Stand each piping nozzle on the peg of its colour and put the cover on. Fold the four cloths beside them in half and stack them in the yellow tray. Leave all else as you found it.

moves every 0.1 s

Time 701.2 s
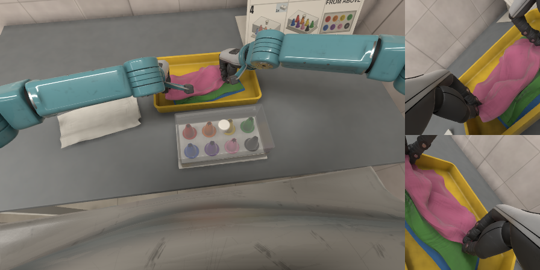C566 R515626360499600502451498587000t515539625i521550626m504547625e590556306 L467620344499600506511506401000t513457624i521451625m504456624e404564285 E491566

Rt500508499
Rt500509497i499495498m500497499
Rt502520492i498488495m501493496
Rt504530485i497481491m501489494
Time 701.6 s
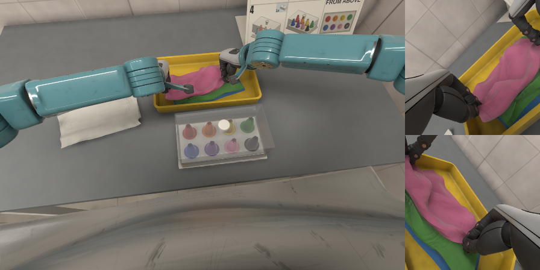C566 R515626360499600502451498587000t514542625i521549625m504547626e590556306 L467620344499600506511506401000t513457624i521451625m504456624e404564285 E491566

Rt505532484i498478489m501490494
Ri498478489
hold
hold
hold
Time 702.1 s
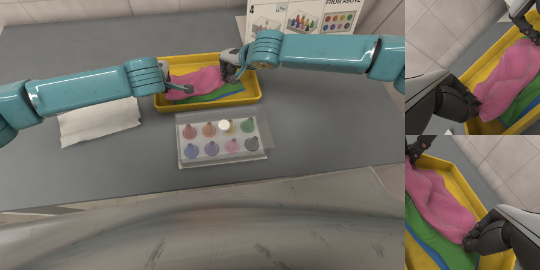C566 R515626360499600502451498587000t514544624i521548625m505546625e590556306 L467620344499600506511506401000t513457624i521451625m504456624e404564285 E491566

R500499500500501500500
R501497499500502500500
R501495499500503500500
R501493499500503500500
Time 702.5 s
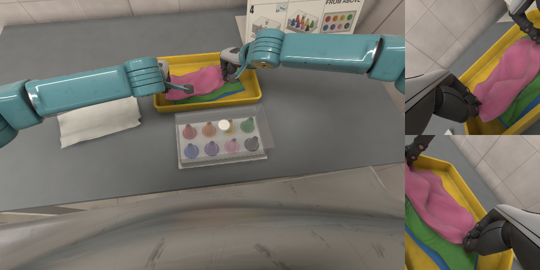C566 R515624359499600502453498588000t514544624i521548625m505546625e590555305 L467620344499600506511506401000t513457624i521451625m504456624e404564285 E491566

R500492499500503500500
R500493499500503500500
R501494499500503500500
R501494499500503500500
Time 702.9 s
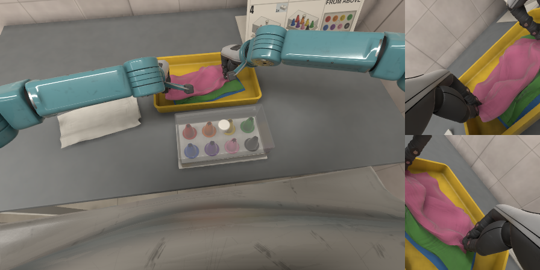C566 R516621359499600502458498591000t514544624i521548625m505546625e591555305 L467620344499600506511506401000t513457624i521451625m504456624e404564285 E491566

R501495499500503500500t501499500i500502500m499505500
R500497500
R500499500
Rt503520492i498486494m500495497
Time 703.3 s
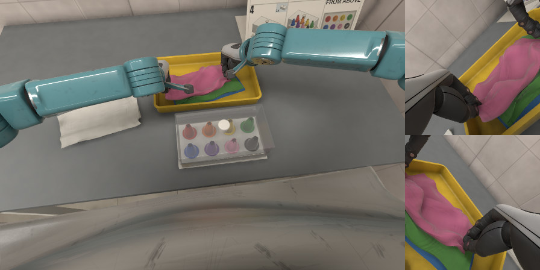C566 R516620359499600502459498591000t515543624i522552626m504550625e591554305 L467620344499600506511506401000t513457624i521451625m504456624e404564285 E491566

hold
Rt502512496i499491497m500497499
Rt501501499i500498499m500501500
Rt501499499i500499499m500501500
Rm500501500
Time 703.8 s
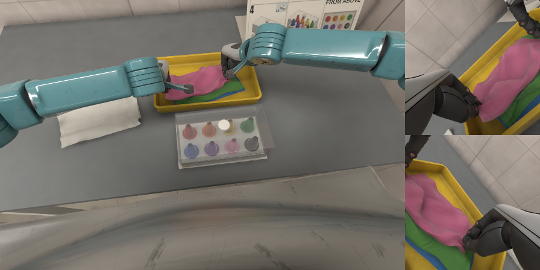C566 R516620359499600502459498591000t514544624i522552626m504550625e591554305 L467620344499600506511506401000t513457624i521451625m504456624e404564285 E491566

Rt500502499i500498499m500499500
Rm500500501
R498500500t500496500i500504501m500506501
R497500499500499500500t500484501i501514502m499515502
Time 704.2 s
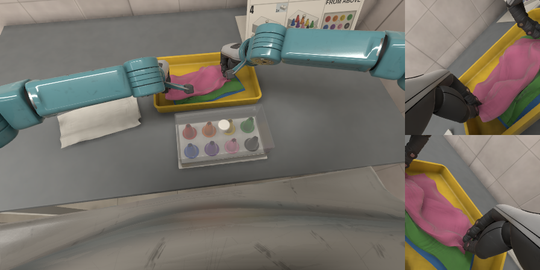C566 R515620359499600502459498591000t514542623i522554626m504553625e591555305 L467620344499600506511506401000t513457624i521451625m504456624e404564285 E491566

R495499498500498500500t500476501i501520501m499519501
R493499498500497500500t500479500i499519499m500519499
R492499499500497500500m501512499
R493500499500497500500
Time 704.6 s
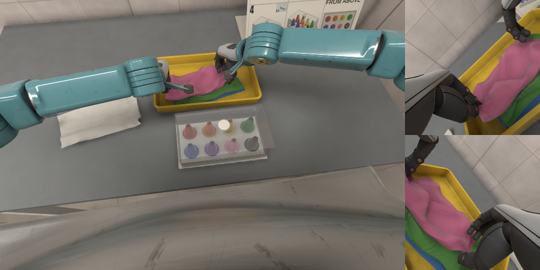C566 R512620358499600502456498590039t514519624i522574625m504573625e589555306 L467620344499600506511506401000t513457624i521451625m504456624e404564285 E491566

R494500498500497500500t501499500
R494500498500497500500
R493500498t501501501i500499500
R493502499500498500500
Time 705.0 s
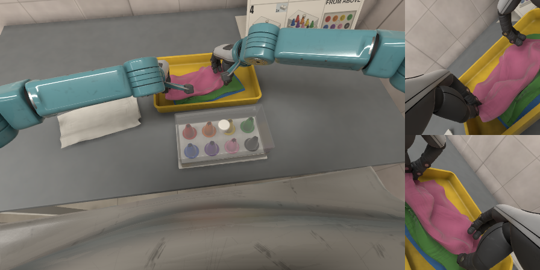C566 R510620357499600502453498588041t515519624i522575625m504574625e588555307 L467620344499600506511506401000t513457624i521451625m504456624e404564285 E491566

R494503499
R496504499500499500500
R497503499500499500500
R498503499
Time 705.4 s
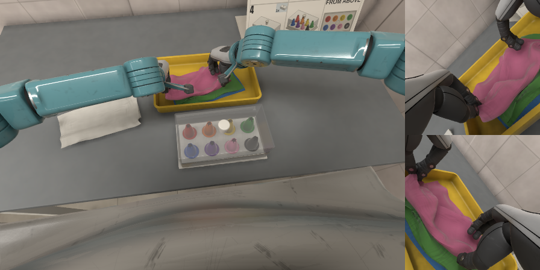C566 R508621357499600502451498587040t515519625i521574625m504574625e586556307 L467620344499600506511506401000t513457624i521451625m504456624e404564285 E491566

hold
hold
hold
R500501500
R500503500
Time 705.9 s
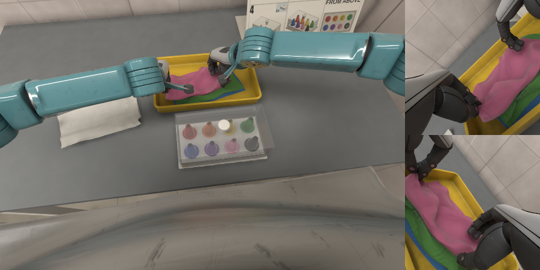C566 R508622357499600502451498587040t515520625i521574625m504574625e586556307 L467620344499600506511506401000t513457624i521451625m504456624e404564285 E491566

R500505500
R500505500
R500505500
R500506500
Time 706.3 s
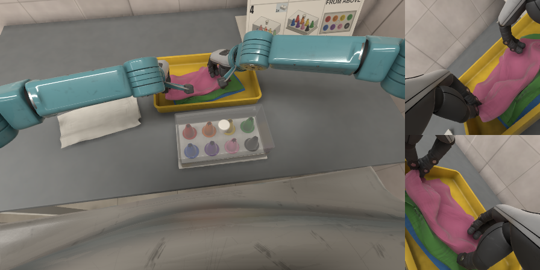C566 R508624357499600501451498587040t515520625i521574625m504574625e586557307 L467620344499600506511506401000t513457624i521451625m504456624e404564285 E491566

R500506500
R500505500
R500503500
R500502500e499498501
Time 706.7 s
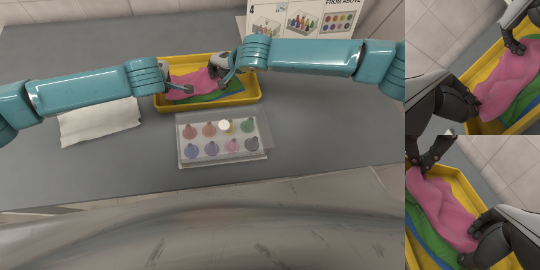C566 R508626357499600502451498587040t515520625i521574625m504574625e585558307 L467620344499600506511506401000t513457624i521451625m504456624e404564285 E491566

Re499497502
hold
hold
R500500500
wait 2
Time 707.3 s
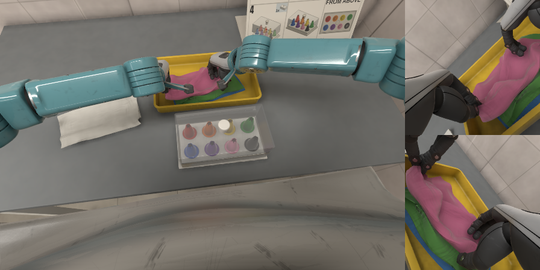C566 R508626357499600502451498587040t515520625i521574625m504574625e585558307 L467620344499600506511506401000t513457624i521451625m504456624e404564285 E491566

R500500500501500501500
R500501500502500501500
R501502500502500501500
R501502499502500501500
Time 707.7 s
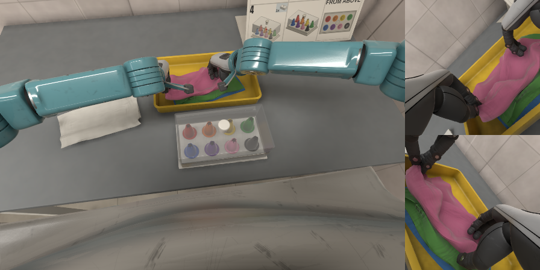C566 R508627357498600504451496587040t515520625i521574625m504574625e586558306 L467620344499600506511506401000t513457624i521451625m504456624e404564285 E491566

hold
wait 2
Rt500502500i500499500m500498500
Rt500506500i500495500m500495500
Rm500495500
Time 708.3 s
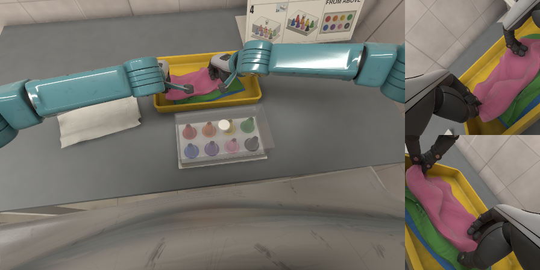C566 R508627357497600505451495587034t515523625i521571625m504571625e586559306 L467620344499600506511506401000t513457624i521451625m504456624e404564285 E491566

Rt500505500i500495500m500495500
Rt500505500i500495500m500495500
Rt500505500i500495500m500495500
Rt500505500i500495500m500495500
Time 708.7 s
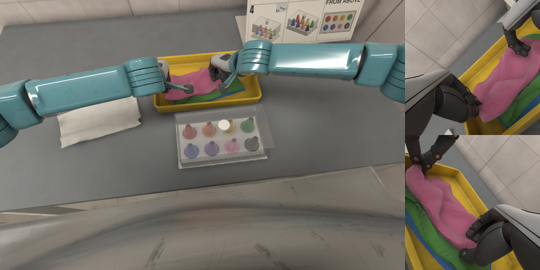C566 R508627357497600505451495587022t515529625i521565625m504566625e586559306 L467620344499600506511506401000t513457624i521451625m504456624e404564285 E491566

Rt500505500i500495500m500495500
Rt500505500i500495500m500495500
Rt500505500i500495500m500494500
Rt500505500i500495500m500494500
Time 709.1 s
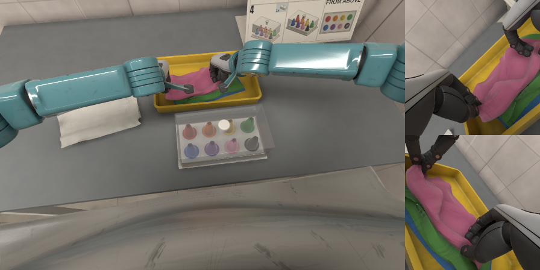C566 R508627357497600505451495587010t515534625i521559625m504559626e586559306 L467620344499600506511506401000t513457624i521451625m504456624e404564285 E491566

Rt500505500i500495500m500494500
Rt500506500i500495500m500494500
Rt500506500i500494500m500494500
Rt500506500i500494500m500494500
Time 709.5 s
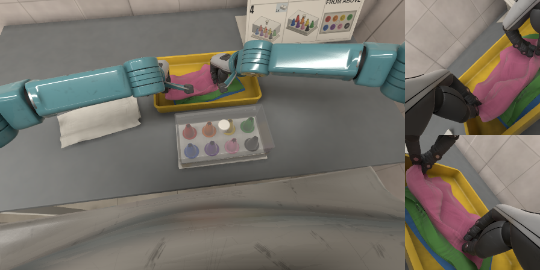C566 R508627357497600505451495587000t515539625i522554626m504552626e586559306 L467620344499600506511506401000t513457624i521451625m504456624e404564285 E491566

Rt500507499i500494499m500494499
Rt500508499i499493498m500495499
Rt501513495i498491496m500495497
Rt502525490i497483493m501491495
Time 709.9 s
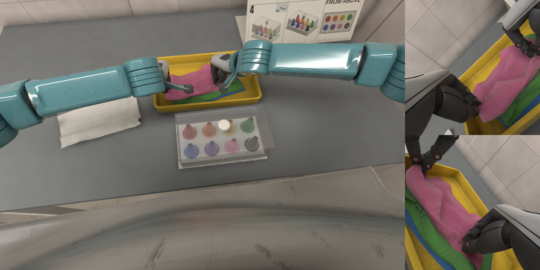C566 R508627357497600505451495587000t515540626i522553626m504551627e586559306 L467620344499600506511506401000t513457624i521451625m504456624e404564285 E491566

Rt504537483i497474488m501486492
Rt505538483i499474488
Rm501486493
hold
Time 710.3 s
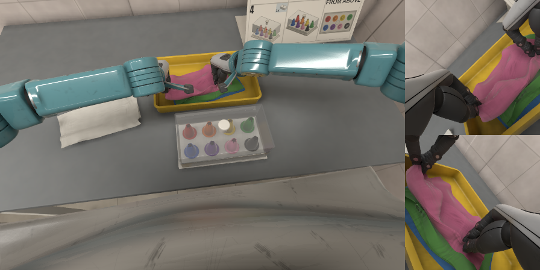C566 R508627357497600505451495587000t513541626i521550626m503550627e586559306 L467620344499600506511506401000t513457624i521451625m504456624e404564285 E491566

Rm500485492
hold
Rt507537483
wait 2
R500499500
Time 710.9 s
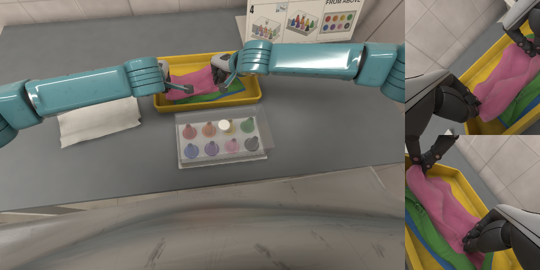C566 R508627357498600505451495587000t513541626i522549625m503550627e586559306 L467620344499600506511506401000t513457624i521451625m504456624e404564285 E491566

R500497500
R500495500500501500500
R500494500500502500500
R501494499500503500500
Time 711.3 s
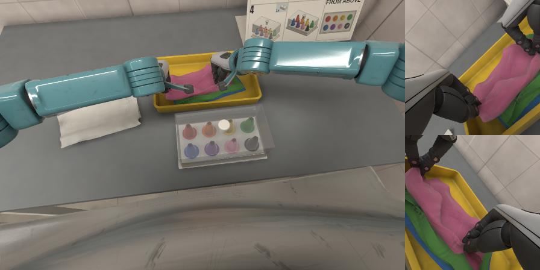C566 R508625357498600505452495588000t513541626i522549625m503550627e587558306 L467620344499600506511506401000t513457624i521451625m504456624e404564285 E491566

R501494499
R501494500500502500500
R501493500500502500500
R501494499500502500500
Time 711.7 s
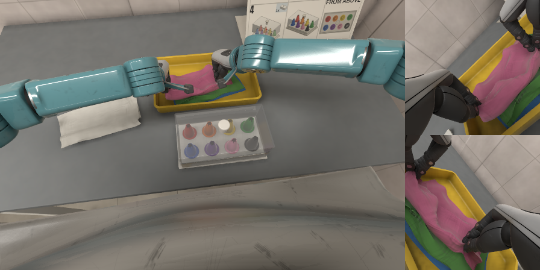C566 R509622356498600505455495589000t513541626i522549625m503550627e587557306 L467620344499600506511506401000t513457624i521451625m504456624e404564285 E491566

R500495499
R500496500500501500500
hold
R500499500
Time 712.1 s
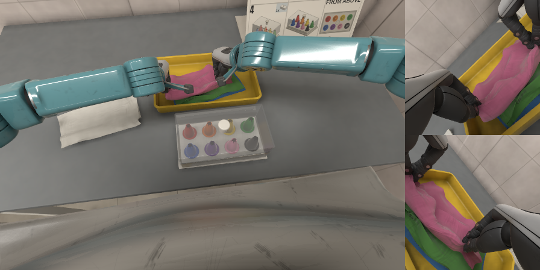C566 R509621356498600505456495590000t513541626i522549625m503550627e587557306 L467620344499600506511506401000t513457624i521451625m504456624e404564285 E491566

hold
hold
hold
R500499500500501500500 L500499500
R501496501 L500496502501500501500
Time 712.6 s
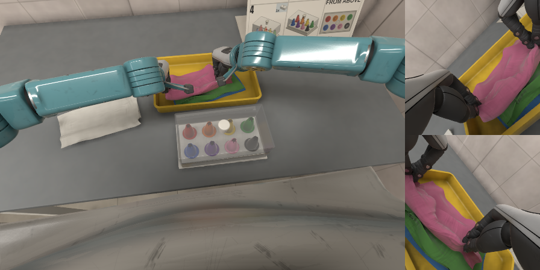C566 R509621356498600505457495590000t513541626i522549625m503550627e587557306 L467620344499600506511506401000t513457624i521451625m504456624e404564285 E491566

R501492502501502500500 L500492504
R502488505501503500500 L501488506
R502485506501503501500 L501485507
R502483506501503501500 L500484508e500489505
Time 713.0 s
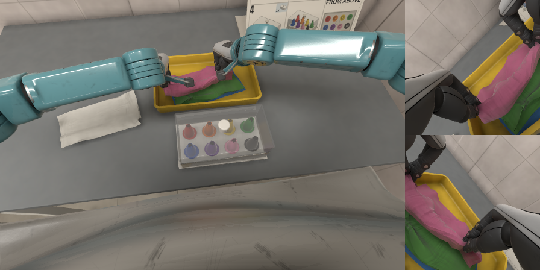C566 R509616358497600506460493591000t513541626i522549625m503550627e588555306 L467615346498600507511507401000t513457624i521451625m504456624e404562286 E491566

R502483505500503500500 L500484509501500500500e500489505
R502483506500503500500 L501484509e501491505
R503483506501504500500 L501484509e502492505
R504483506501504500500 L501484508e502491505
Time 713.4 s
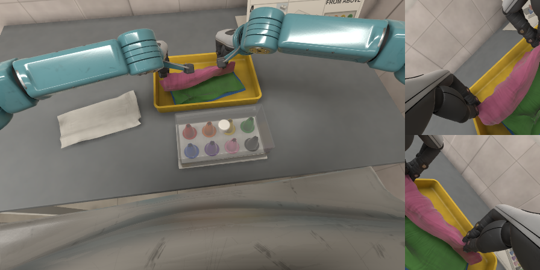C566 R510609360497600507465492593000t513541626i522549625m504550627e589552307 L467609350498600507512508401000t513457624i521451625m504456624e405557288 E491566

R504483506500504500500 L501483508
R503484506500504500500 L501484509
R503484506500504500500 L500484510
R504483505500504500500e500489503 L500484509
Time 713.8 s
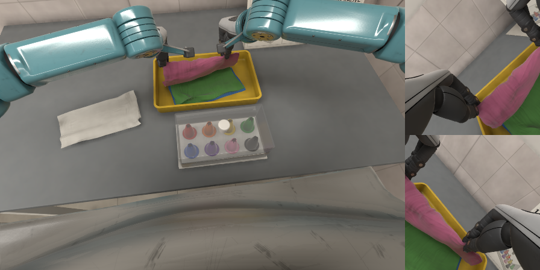C566 R512601363498600508470492595000t513541626i522549625m504550627e589549308 L467602354498600507511508401000t513457624i521451625m504456624e406554290 E491566

R504483504500504500500 L501484508
R504482503500503500500 L502483507
R504482502500503500500 L502483506
R504482502500503500500 L502482505
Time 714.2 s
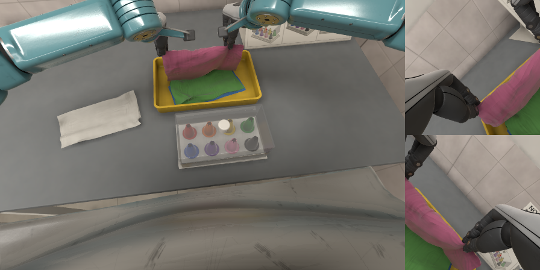C566 R514594364498600508475492596000t513541626i522549625m504550627e589545309 L468594357498600507511508401000t513457624i521451625m504456624e407550292 E491566

R503483501500503500500 L501483504
R503484500500503500500 L501484504
R503487499500503500500 L502486503
R503490499 L502489503
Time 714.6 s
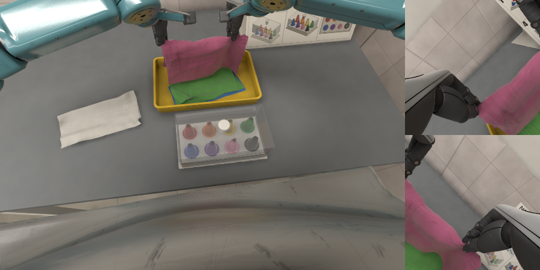C566 R515587364498600508479492597000t513541626i522549625m504550627e590542309 L469588358498600507511508401000t513457624i521451625m504456624e408547294 E491566

R502493500500501500500 L501493502
R501496501500501499500
L500499500
hold
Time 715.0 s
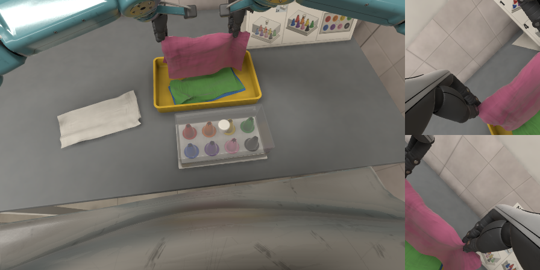C566 R516585364499600508480492598000t513541626i522549625m504550627e590541310 L469586359498600507511508401000t513457624i521451625m504456624e409546294 E491566

hold
hold
hold
hold
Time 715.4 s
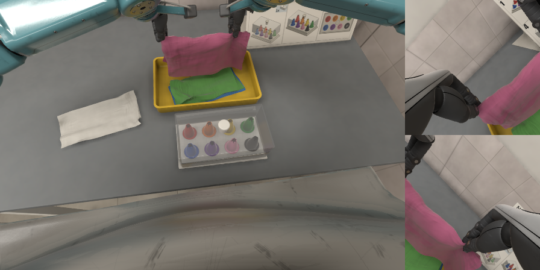C566 R516585365499600508480492598000t513541626i522549625m504550627e590541310 L469586359498600508511508401000t513457624i521451625m504456624e409546294 E491566

hold
hold
hold
hold
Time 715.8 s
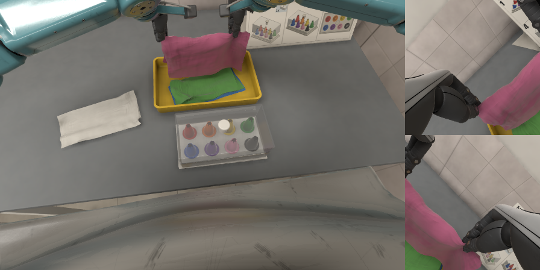C566 R516585364499600508480492598000t513541626i522549625m504550627e590541310 L469586359498600508511508401000t513457624i521451625m504456624e409546294 E491566

hold
hold
hold
hold
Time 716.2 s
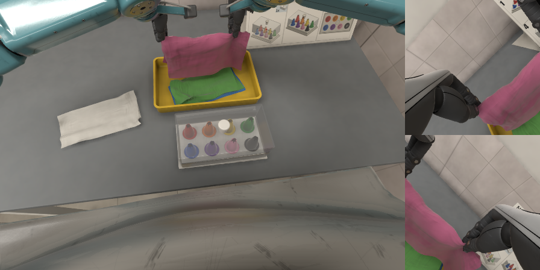C566 R516585364499600508480492598000t513541626i522549625m504550627e590541310 L469586359498600507511508401000t513457624i521451625m504456624e409546294 E491566

hold
hold
hold
hold
hold
